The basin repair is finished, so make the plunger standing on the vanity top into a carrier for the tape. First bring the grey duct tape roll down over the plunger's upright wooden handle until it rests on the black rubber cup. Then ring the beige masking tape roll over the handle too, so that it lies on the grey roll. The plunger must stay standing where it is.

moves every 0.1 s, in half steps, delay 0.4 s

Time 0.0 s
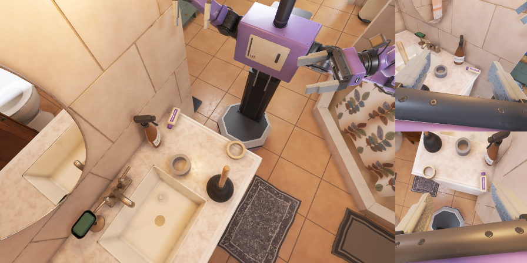C566 R484623398488583445402497518094e471636485 L563619338403526502504507600094e676659358

hold
L490514497500498500500
L473536491502494499493
L453564484503488497500
L438584478503484497496
L429598476502482495500
L426602475503482497496
L426602475503480497500
L427602476503480497496
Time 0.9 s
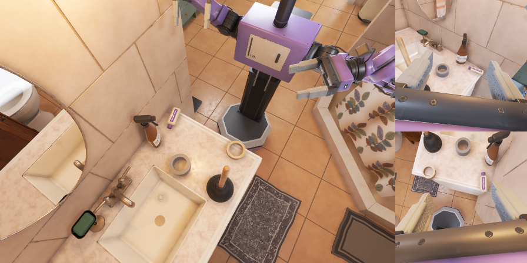C566 R484623398488583445402497518094e471636485 L557626336404527497499506600083e676660357

L427602476503480497500
L426604475503482497496
L426602475502480495500
L426604475502480495496
L427602476503480497500
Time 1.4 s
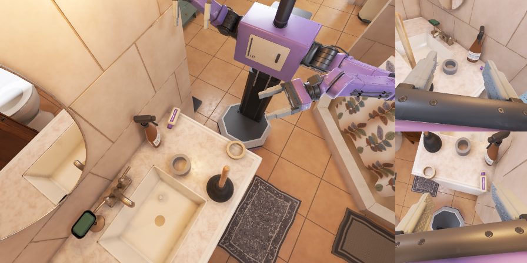C566 R484623398488583446402497518094e471636485 L542647331406530485485504599075e671659354

L428602474503480497496
L428602474503480497500
L428602474503480497496
L428602474503480497500
L428600474503480497496
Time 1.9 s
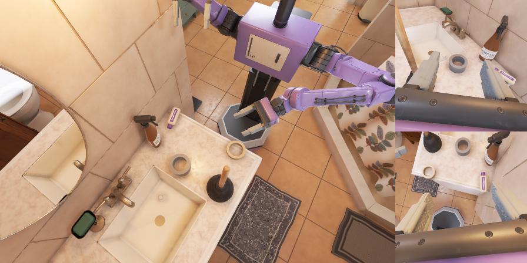C566 R484623398488583445402497518094e471636485 L523674325411534471469502595063e658654348

L428602474503480497500
L426602475503480497496
L426602475503480497500
L428602474503480497495
L428602474501480497500
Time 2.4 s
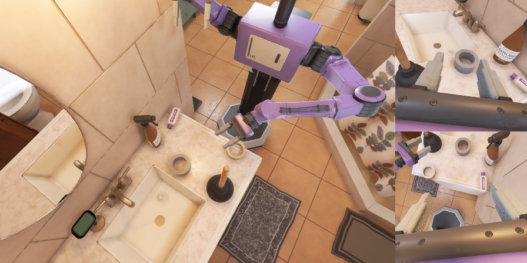C566 R484623398488583446402497518094e471636485 L506698319417538459456500590055e636660340

L431602475501478497500
L436592477503480497500
L446578482503484497500
L465550488501490497500
L485524493499494498497
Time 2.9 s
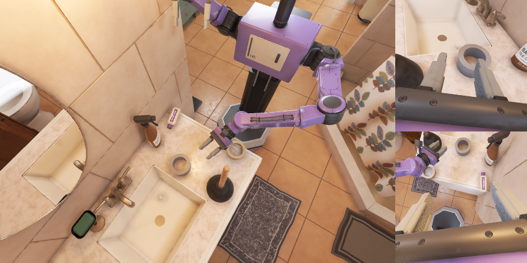C566 R484623398488583446402497518094e471635485 L489722313426542448443500582046e613673339

L497504497500496500497
hold
L500500500
hold
hold
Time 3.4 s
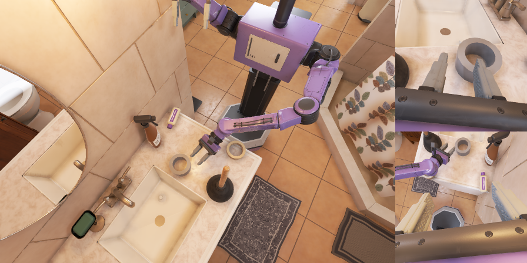C566 R483623398488583445402498518094e471636485 L480735310432544442435500576043e597683345

hold
hold
L499500498
L485504489
L465508477
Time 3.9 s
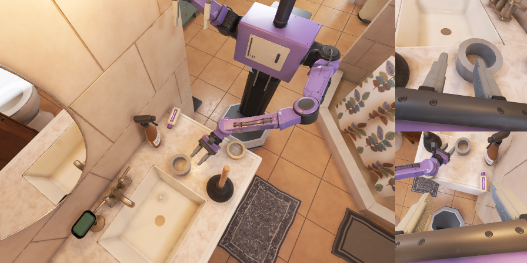C566 R483623398488583445402498518094e471636485 L479735310432544441435500576043e596683345

L443516462
L434520455498500501497
L442530460
L458534469
L474536478
L484530485500500500500
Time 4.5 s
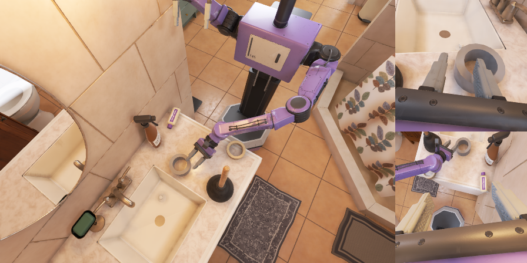C566 R484623398488583446402497518094e471636485 L472737305432544441435500576041e590686348

L492520490
L496508495500500500497
hold
hold
hold
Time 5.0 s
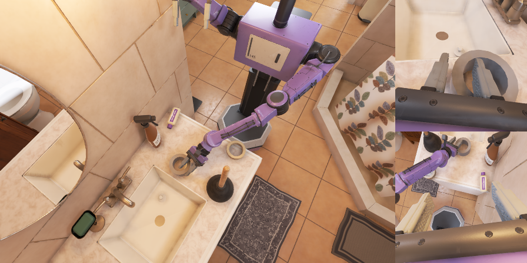C566 R484623398488583446402497518094e471635485 L464745299432544442435500576040e575697364

hold
hold
hold
L501500502500500500463
hold
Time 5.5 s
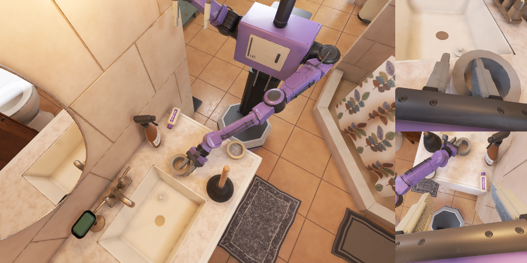C566 R484623398488583445402497518094e471636485 L464746298432544441435500576037e573698367

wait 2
L499484498
L501458497
L504422499
L513394499
L521378499501498502500
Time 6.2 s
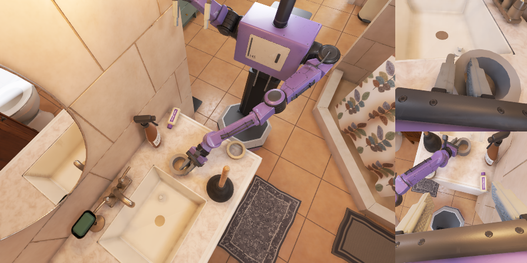C566 R484623398488583445402497518094e471636485 L464746298432544441435500576023e573698367

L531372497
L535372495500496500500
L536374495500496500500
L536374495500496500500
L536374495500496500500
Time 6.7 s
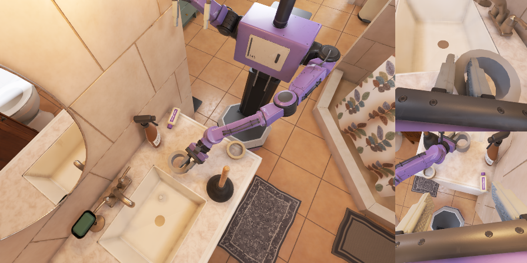C566 R483623398488583445402498518094e471636485 L465728298432544441434500575023e581686356

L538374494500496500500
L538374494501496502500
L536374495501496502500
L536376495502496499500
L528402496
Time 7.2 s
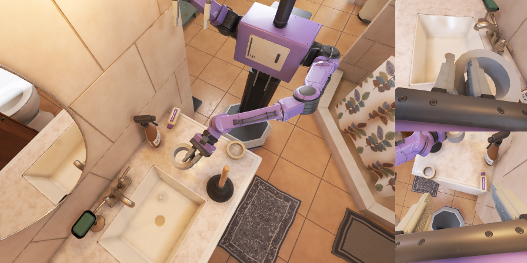C566 R483623398488583445402498518094e471636485 L474700296434544439432501573023e592668349

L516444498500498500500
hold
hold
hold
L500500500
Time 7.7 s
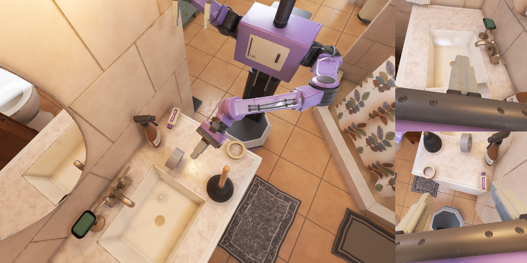C566 R484623398488583445402497518094e471636485 L482671295436544437430500571000e599654349

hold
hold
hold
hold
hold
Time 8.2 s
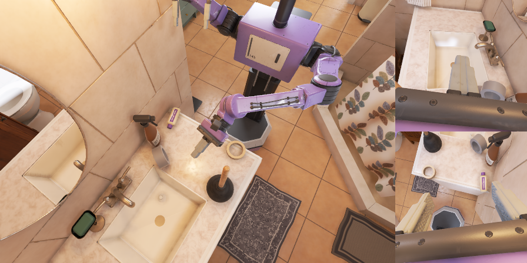C566 R483623398488583446402498518094e471636485 L483669295436544437429500571000e599653349

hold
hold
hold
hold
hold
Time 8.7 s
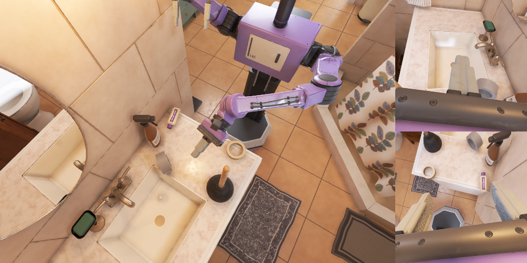C566 R484623398488583445402497518094e471636485 L483669295436544437429500571000e599653349

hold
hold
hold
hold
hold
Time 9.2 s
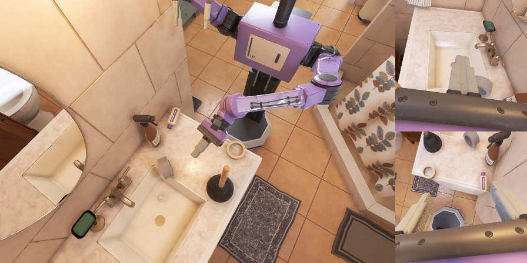C566 R484623398488583445402497518094e471636485 L483669295436544437429500571000e599653349

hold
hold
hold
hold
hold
